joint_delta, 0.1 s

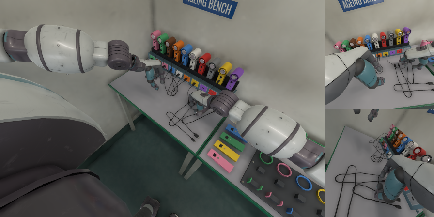R joints 66 28 -85 103 37 -48 34, 588 138 82, 4 9 -99, 63 77 10, 11, tips 24 36 133, 26 81 135, 9 54 93. L joints 55 87 -67 128 50 -36 66, 524 332 225, 3 -35 -94, -100 -3 -2, 12, tips 21 -35 153, 23 -81 155, 9 -54 92. Torso joints 554. Base. Camera 108 40 742, 48 31 -82, 54 -84 0

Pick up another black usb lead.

R486489487477485517479499t500500500i500500500m499500500 L500500500500499500501499t500500500i500500500m500500500 B500500500
